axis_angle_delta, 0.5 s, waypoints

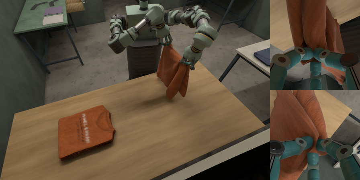R 331 119 364, -11 42 -90, -23 87 44, 4, tips 0 -12 145, 2 4 146, -13 3 143. L 550 177 371, -39 4 -92, 20 -97 -13, 3, tips 0 5 145, 6 -7 147, -12 -6 143. Base. Camera 1121 -177 893, -61 5 -79, 11 99 -2

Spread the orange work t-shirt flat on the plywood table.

right position: -0.6 2.1 0.1; rotation: -0.92 0.08 -0.39 0.6; gripper: 2.6; thumb: 0.0 2.5 -1.6; index: -3.1 -2.1 -3.3; middle: 2.8 -1.2 -2.1
left position: -0.6 2.2 0.0; rotation: 0.16 -0.99 -0.02 0.5; gripper: 2.9; thumb: 0.0 -2.5 -1.9; index: -3.3 2.3 -3.3; middle: 2.7 1.4 -2.1
base: 0.5 -1.8 0.0
